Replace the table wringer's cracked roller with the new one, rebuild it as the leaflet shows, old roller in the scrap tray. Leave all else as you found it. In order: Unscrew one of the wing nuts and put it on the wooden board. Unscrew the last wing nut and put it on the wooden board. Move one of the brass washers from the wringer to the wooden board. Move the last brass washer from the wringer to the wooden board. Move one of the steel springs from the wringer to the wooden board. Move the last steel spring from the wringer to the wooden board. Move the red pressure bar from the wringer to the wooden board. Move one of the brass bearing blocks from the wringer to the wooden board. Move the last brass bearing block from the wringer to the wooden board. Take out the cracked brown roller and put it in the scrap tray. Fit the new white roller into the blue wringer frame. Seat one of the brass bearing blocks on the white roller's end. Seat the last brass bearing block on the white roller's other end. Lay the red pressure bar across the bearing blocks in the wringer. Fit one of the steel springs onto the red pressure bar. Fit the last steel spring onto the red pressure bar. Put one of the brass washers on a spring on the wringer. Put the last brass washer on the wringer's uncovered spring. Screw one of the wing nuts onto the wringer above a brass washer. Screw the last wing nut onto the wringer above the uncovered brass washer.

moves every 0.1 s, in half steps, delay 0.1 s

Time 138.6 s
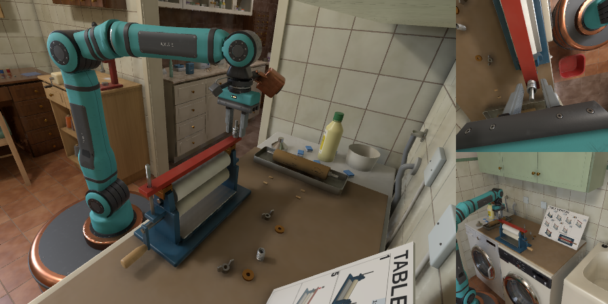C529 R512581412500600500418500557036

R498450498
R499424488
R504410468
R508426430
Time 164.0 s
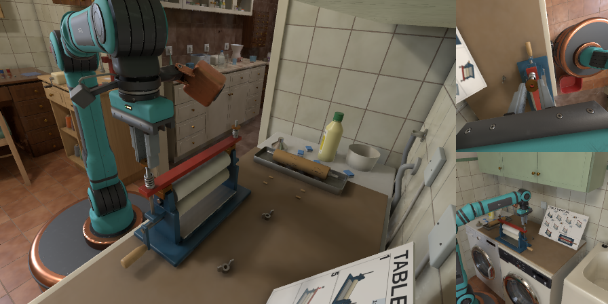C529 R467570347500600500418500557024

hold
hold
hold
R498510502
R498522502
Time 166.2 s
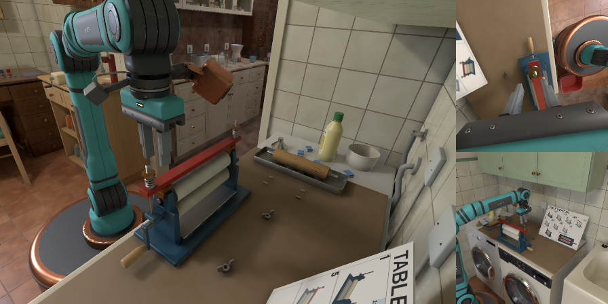C529 R476567351500600500418500557036

R641494555
R642502557
R640522557
R632544556
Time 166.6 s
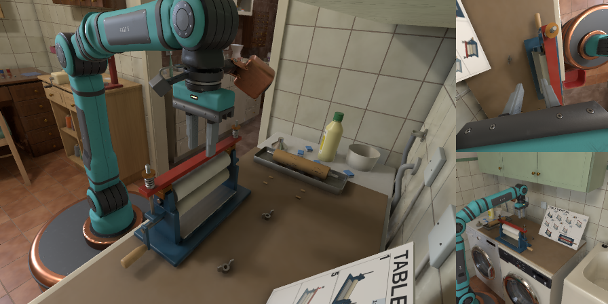C529 R498567359499600500418499557036

R619574552
R605598547
R592616541
R584624538
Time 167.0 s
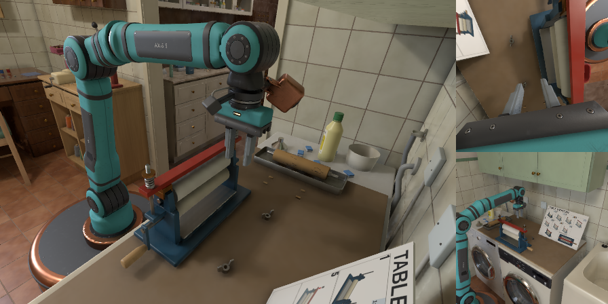C529 R516580367499600500418499557036

R580628538
R578630537
R578630537
R576626535
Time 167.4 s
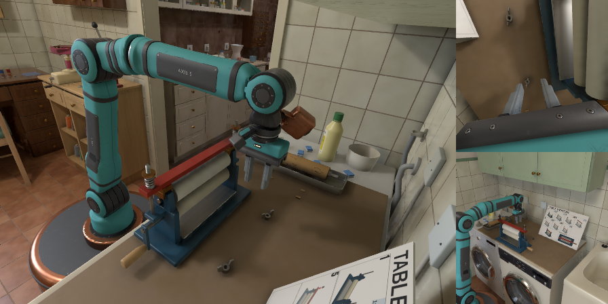C529 R530603373499600500418499557036

R565606532
R549584526
R530550518
hold
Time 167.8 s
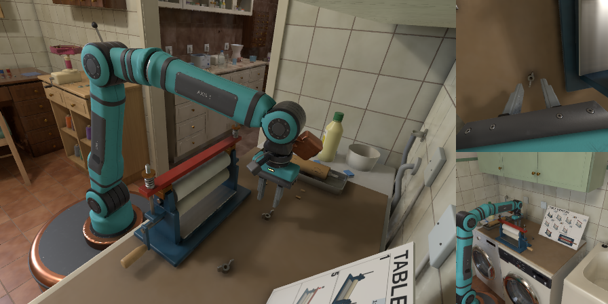C529 R538616376499600500418499557036

hold
hold
hold
R500512502
R500526502
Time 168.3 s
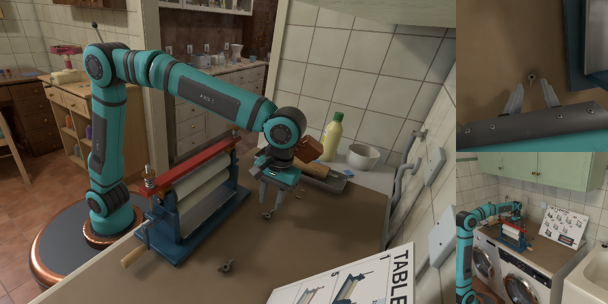C529 R538617377500600500418500557036

R500548502
R500558502
R498556502
R498542502
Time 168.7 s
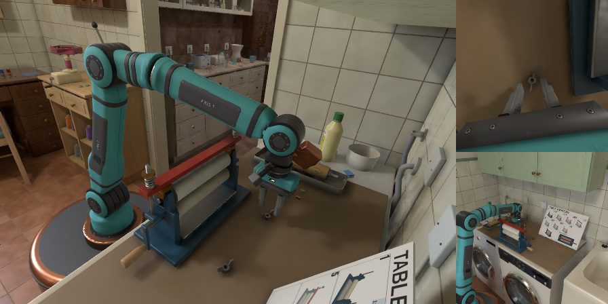C529 R538624377500600500418499557036

R498524502
hold
hold
R498498502498500500464
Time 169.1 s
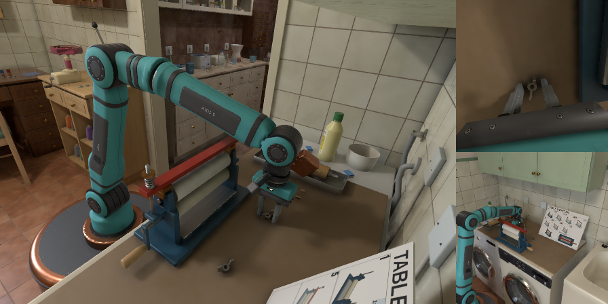C529 R538629377500600500418500557036

hold
hold
hold
hold
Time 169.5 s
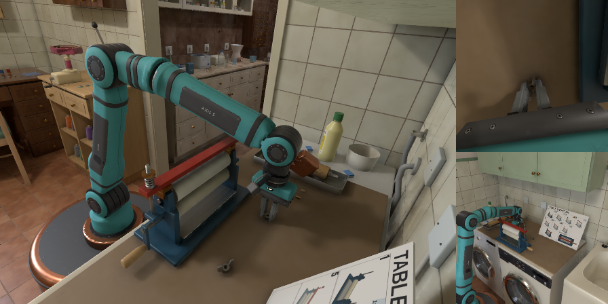C529 R538629377500600500418500557016

hold
R500474502
R500448504
R495408507
R490378513
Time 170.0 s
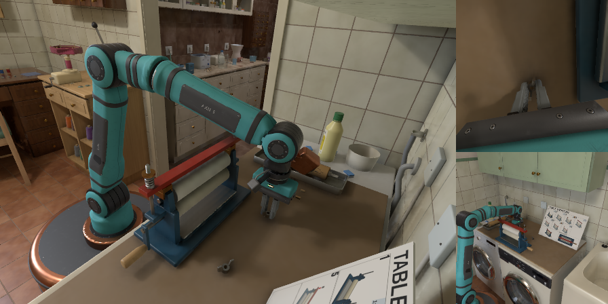C529 R538623377500600500418500557016

R481358524
R474352535
R469352543
R467352544
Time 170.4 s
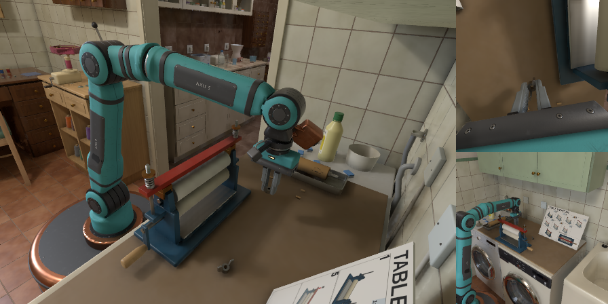C529 R535601381500600499418500557016

R467352544
R466354546502500500500
R462356552
R457364559
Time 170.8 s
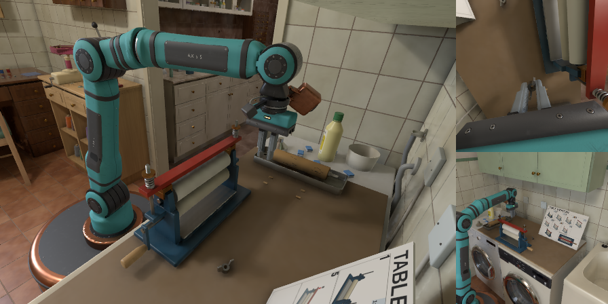C529 R530579388500600500418500557016

R443386578
R431412595
R419448609
R419478611
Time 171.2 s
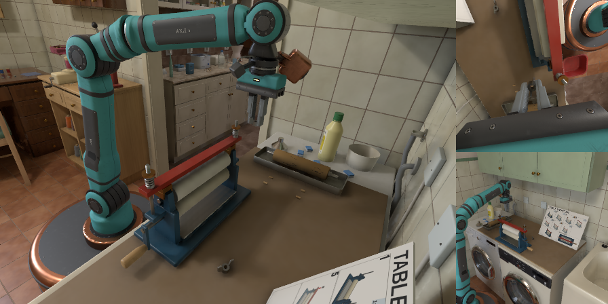C529 R519563403500600500418500557016

R435512587
R459532556
R483538524
R495532509
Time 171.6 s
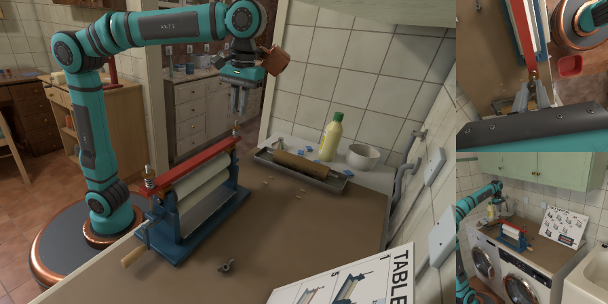C529 R512566412500600500418500557016

R498522502
R496516502
hold
hold
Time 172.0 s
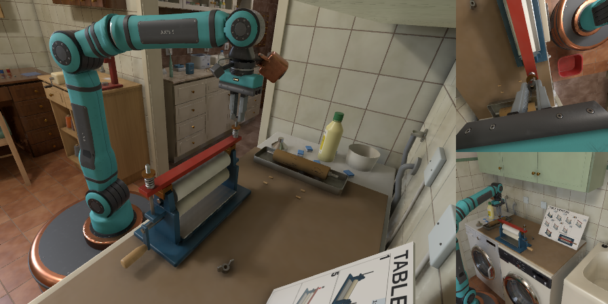C529 R512570412500600500418500557016

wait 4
R498498500
hold
hold
R498506500
R498514502
hold
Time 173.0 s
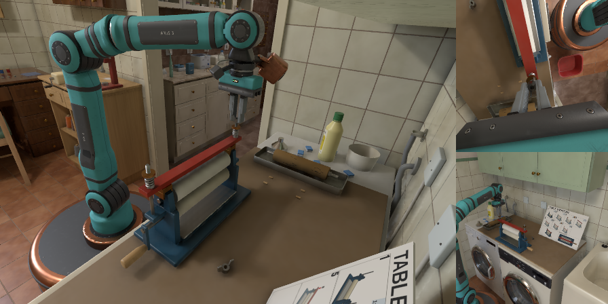C529 R512571412500600500418500557016

R498508502
hold
hold
R498500500500500500537
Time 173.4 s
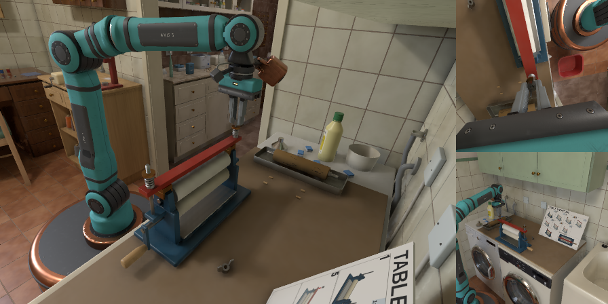C529 R512572412500600500418500557016

hold
hold
hold
R486496498
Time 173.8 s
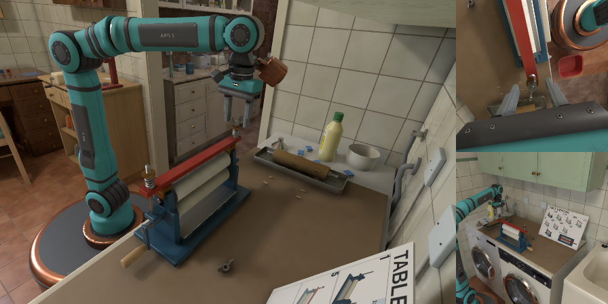C529 R512572412500600500418500557053

R467492492
R447490490
R434490492
R438494511
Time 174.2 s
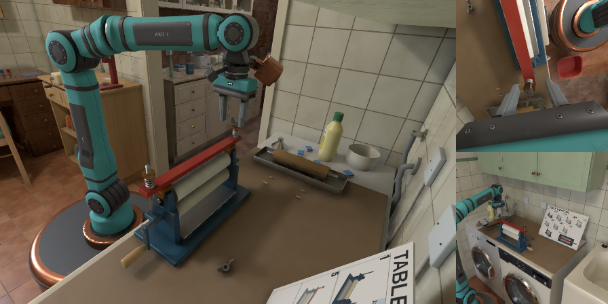C529 R506572410500600500418500557053

R449498536
R475498559
R505498575
R537498567
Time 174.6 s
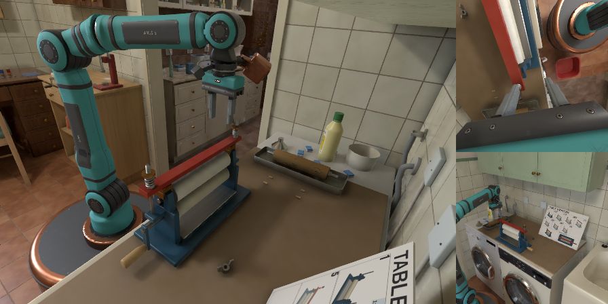C529 R501571417500600500418500557053

R561500543
R566500508
R552500470
R523498442
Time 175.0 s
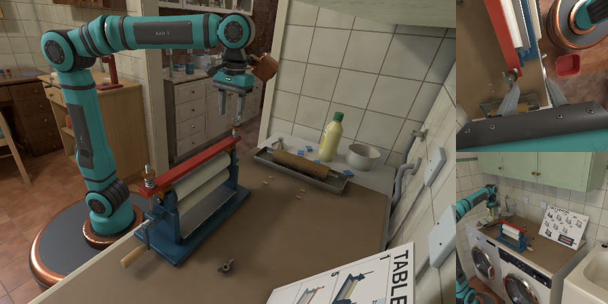C529 R510572421499600500418500557052

R486498428
R455498438
R432498460
R432498498
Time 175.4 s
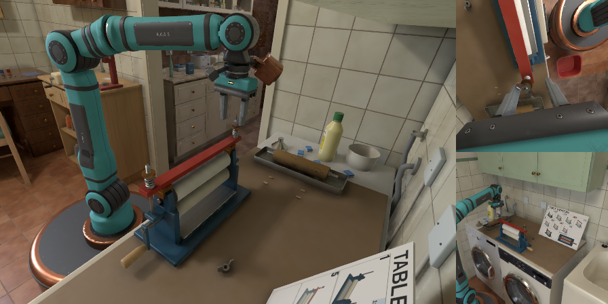C529 R507572411500600501418499557053

R445498536498500500500
R479498562
R512498574
R543498563
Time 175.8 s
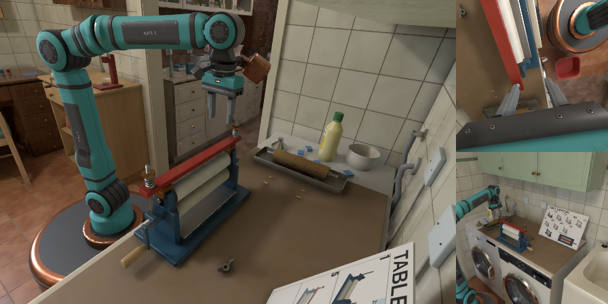C529 R501572418500600500418500557053

R564498536
R563498499
R547500461
R513498437
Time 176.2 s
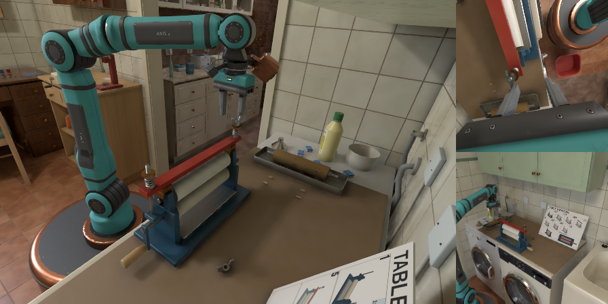C529 R510572421500600500418500557052

R478498427
R450498442
R431498470
R435498508
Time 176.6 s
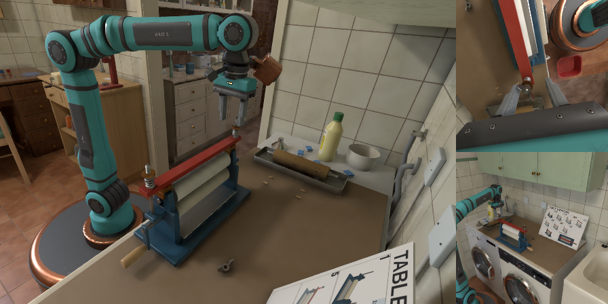C529 R506572411500600501418500557053

R452498545
R484498565
R520498573
R548498558
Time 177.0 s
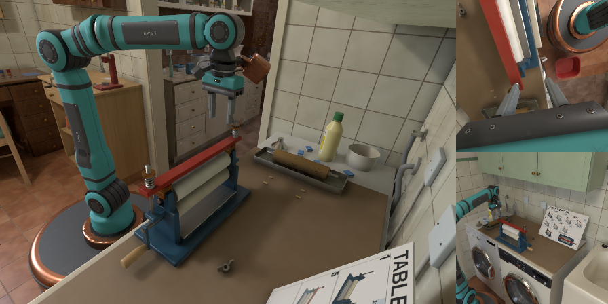C529 R501572418500600500418500557053

R565500530
R559500491
R540500454
R508498434
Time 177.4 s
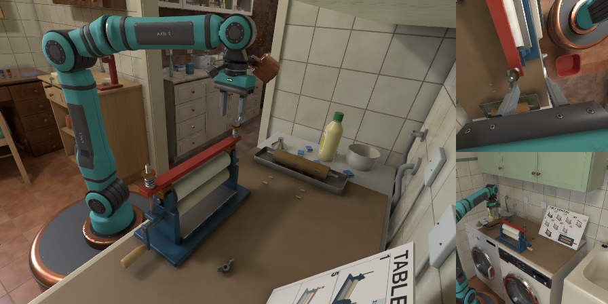C529 R510572420500600500418500557052

R472498430
R446498447
R430498478
R436498515
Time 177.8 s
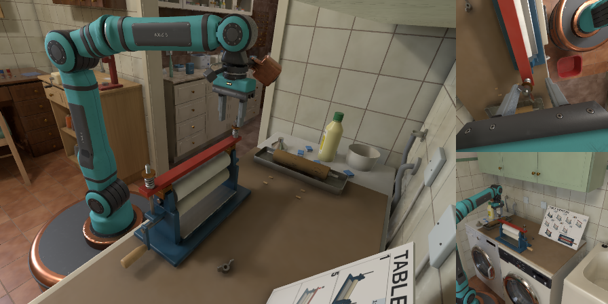C529 R505572411500600501418500557053

R458498549
R492498568
R528498572
R554498553
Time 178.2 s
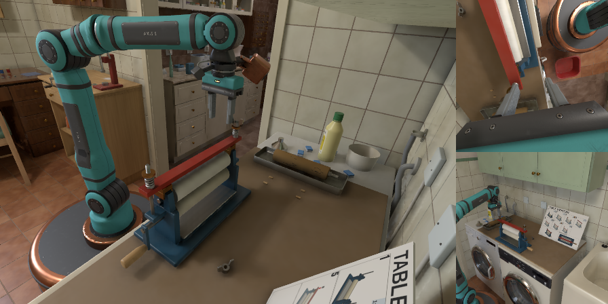C529 R501572419500600500418500557053

R566498522
R556498484
R532500449
R500500432
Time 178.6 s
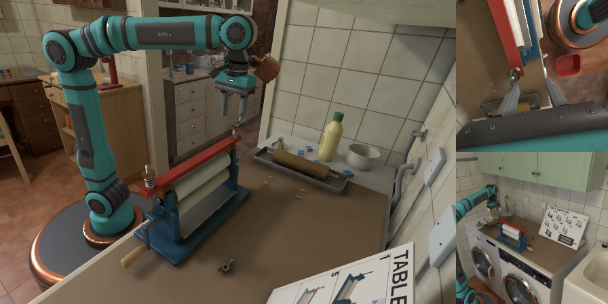C529 R511572420500600500418500557052

R464498429
R468500450500502498500
R502502482500504500500
R532506504498506500460
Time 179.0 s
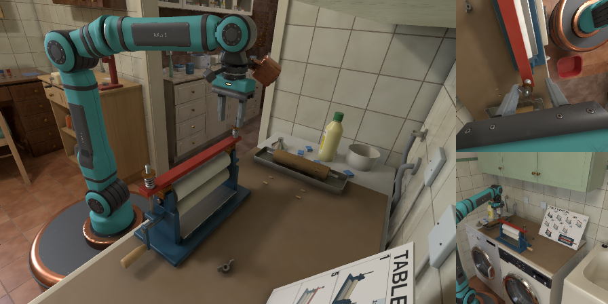C529 R507572411500600501418500558053

R537506510498504500460
R519502508498502500460
R504496504500500500472
hold
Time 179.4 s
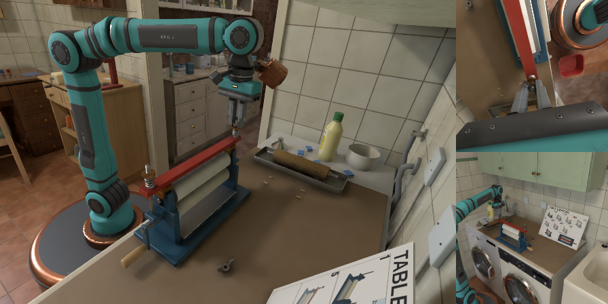C529 R512574412500600500419500559016

hold
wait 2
R498496502500540498500
R498496502500578498500
R500496502500608498500
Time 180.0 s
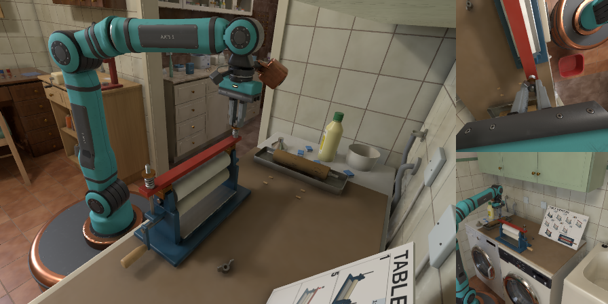C529 R512574412499600500424500565016

R500496502500614498500
R500496502500600498500
R500496502500584498500
R500496502498566498500
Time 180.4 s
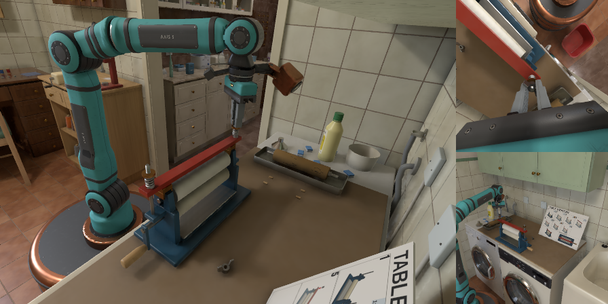C529 R512574412500600500472500596016

R500496502498552498500
R500496502500542500500
R500496502500536500500
R500494502500530500500
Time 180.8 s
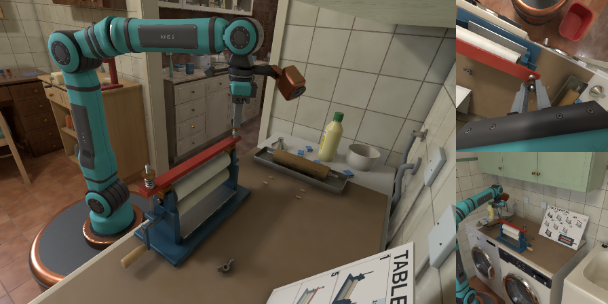C529 R512574412500600500500500600016

R500494502500522498500
R500494502500516498500
R498498502500500500500
hold
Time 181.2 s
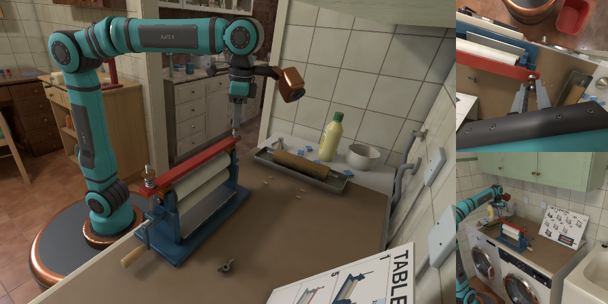C529 R512574412500600500510500599017

hold
hold
hold
R498498502500500500519
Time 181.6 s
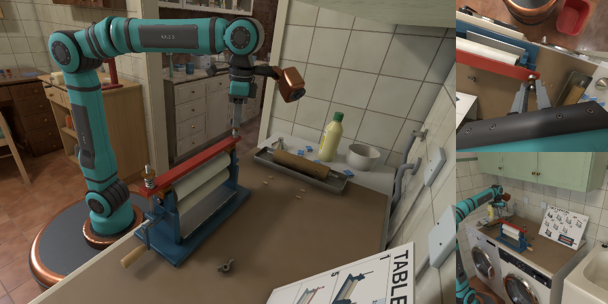C529 R512574412499600500508500600017

hold
hold
hold
hold
R498482502
